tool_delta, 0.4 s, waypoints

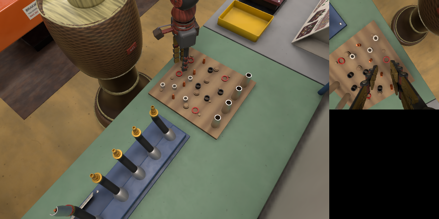R 34 627 501, 0 100 0, -33 0 95, 35. Camera 711, -4 90 44, 100 5 0

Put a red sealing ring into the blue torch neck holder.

R507509534500501451501
